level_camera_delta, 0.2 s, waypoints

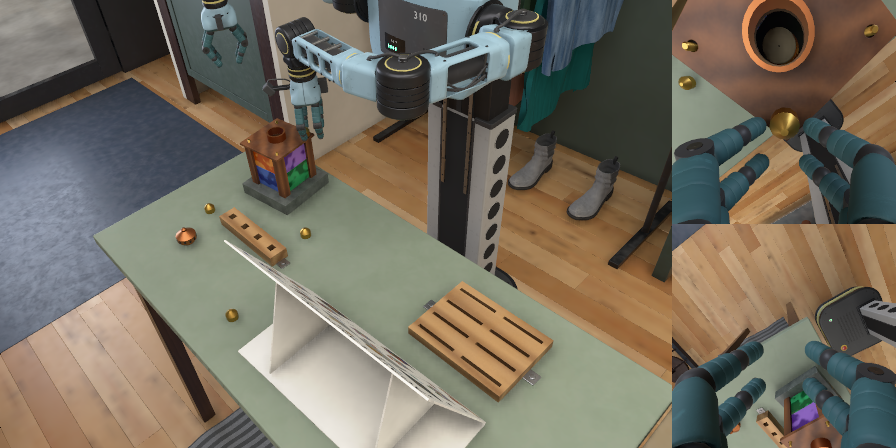R -333 645 1351, 0 100 0, 98 0 20, 34, tips 18 -25 132, 19 26 131, -19 25 131, -19 -25 131. L -124 731 1126, 3 100 -1, 1 1 100, 30, tips 18 24 131, 19 -23 131, -19 -21 131, -19 22 131. Base. Camera 895, -6 67 74, 100 10 0

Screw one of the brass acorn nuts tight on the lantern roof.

R501500500500500500499i500500500m500500500r500500500 L501500500500499500499t500499501i500499500m500499500r500501500 B500500500
